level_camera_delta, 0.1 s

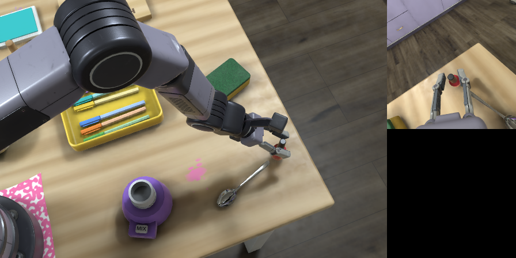R 143 752 303, 71 70 -2, -3 0 -100, 27. Camera 813, -3 91 41, 100 3 0

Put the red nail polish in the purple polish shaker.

R500500500500500500473
